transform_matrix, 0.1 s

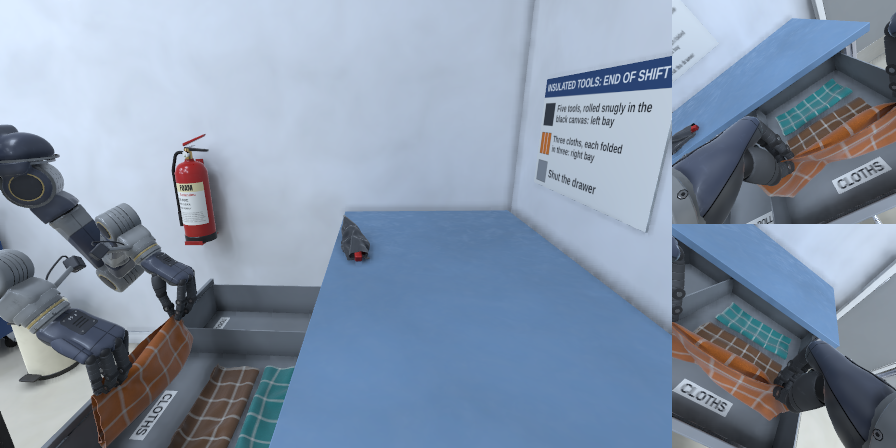R 466 -99 870, 2 10 -100, 100 0 2, 0, tips 15 36 124, 21 49 125, 4 50 126, -13 47 122, -28 49 110. L 465 97 869, 2 -10 -100, -100 -1 -2, 0, tips 15 -39 125, 22 -53 126, 4 -52 126, -13 -47 122, -28 -49 110. Base. Camera 910 -556 1282, -12 95 -30, 99 11 -4
right matrix: -0.006 1.000 0.021 0.466 0.995 0.004 0.096 -0.099 0.096 0.022 -0.995 0.870; gripper: 0.000; thumb: 0.015 0.036 0.124; index: 0.021 0.049 0.125; middle: 0.004 0.050 0.126; ring: -0.013 0.047 0.122; little: -0.028 0.049 0.110
left matrix: 0.005 -1.000 0.021 0.465 -0.995 -0.007 -0.097 0.097 0.097 -0.021 -0.995 0.869; gripper: 0.000; thumb: 0.015 -0.039 0.125; index: 0.022 -0.053 0.126; middle: 0.004 -0.052 0.126; ring: -0.013 -0.047 0.122; little: -0.028 -0.049 0.110
base: 0.000 0.000 0.000

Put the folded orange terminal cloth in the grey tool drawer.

right matrix: -0.005 1.000 0.012 0.447 0.995 0.004 0.095 -0.099 0.095 0.012 -0.995 0.849; thumb: 0.016 0.053 0.118; index: 0.020 0.040 0.122; middle: 0.005 0.045 0.124; ring: -0.013 0.048 0.122
left matrix: 0.006 -1.000 0.012 0.446 -0.995 -0.007 -0.097 0.096 0.097 -0.011 -0.995 0.849; thumb: 0.017 -0.056 0.118; index: 0.020 -0.043 0.122; middle: 0.005 -0.047 0.124; little: -0.028 -0.049 0.109
